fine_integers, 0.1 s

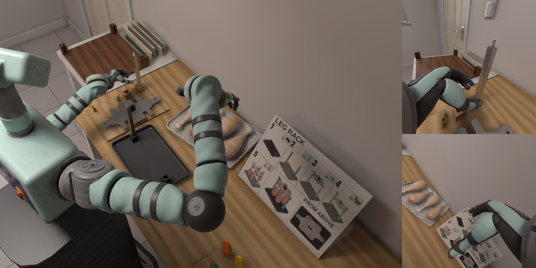R 436 -318 449, 0 0 -100, 100 0 0, 81, tips 13 -10 103, 18 89 104, 3 90 105. L 561 307 132, 72 -32 -62, -40 -92 1, 32, tips 13 -17 105, 20 -62 106, 6 -62 105. Base. Camera -155 -769 1262, 47 43 -77, 67 -75 0
43612,-31804,44912,22221,22202,15,8060,1262,-1034,10330,1783,8898,10428,340,8962,10529,56142,30675,13213,26146,-5374,12625,3223,1287,-1713,10469,1975,-6203,10555,573,-6191,10540,0,0,0

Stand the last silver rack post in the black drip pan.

43619,-31766,44911,22221,22204,11,8060,1258,-1031,10331,1785,8896,10429,337,8961,10529,57900,32325,13556,27184,-3354,13089,3250,1254,-1631,10471,1953,-6246,10531,571,-6191,10536,-5,2,-2
